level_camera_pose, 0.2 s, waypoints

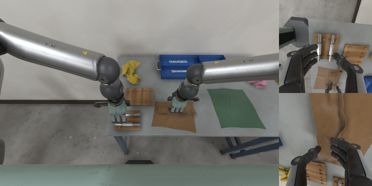R 201 614 351, 1 97 25, 2 25 -97, 25, tips 0 -21 144, 23 21 146, 0 21 146, -23 22 146. L -93 548 263, 0 100 7, -1 -7 100, 43, tips 0 31 145, 23 -30 147, 0 -30 147, -23 -30 147. Base. Head 0 54. Camera 668, 0 81 58, 100 0 0
R550653338501597525502525403025t500500500i500500500m500500500r500500500 L477637316500600507499493600043t500500500i500500500m500500500r500500500 B500500500 E500500

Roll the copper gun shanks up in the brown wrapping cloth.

R550653341500599516501516401024t500500501i500500501 E499500
